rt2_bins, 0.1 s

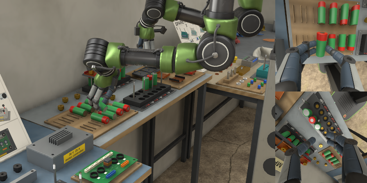R 426 -127 1011, 1 -2 -100, -75 67 -2, 29, tips 0 -23 145, 12 22 147, -12 23 146. L 456 180 933, 29 -15 -95, -25 -97 8, 21, tips 0 18 145, 12 -19 146, -12 -19 147. Base. Camera -150 1258 1463, 37 -85 -37, -91 -41 2

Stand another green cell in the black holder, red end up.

0 125 145 133 129 128 125 194 128 128 128 128 128 128 128 128 128 125 117 134 120 108 125 243 128 128 128 128 128 128 128 128 128 128 128 128
